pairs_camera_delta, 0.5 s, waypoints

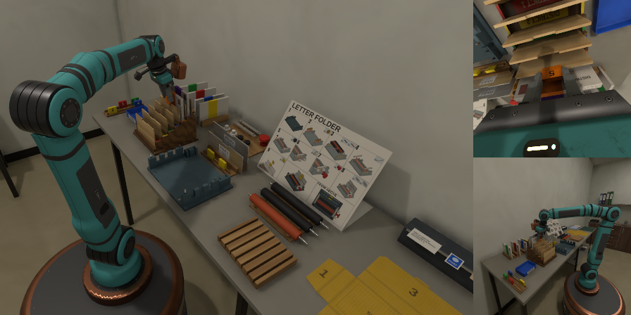R -289 -254 1338, 13 70 71, -63 -49 60, 39. Camera 802, 6 -80 -59

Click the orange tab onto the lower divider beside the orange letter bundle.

position x=+0 y=+12 z=+8 grip=-10
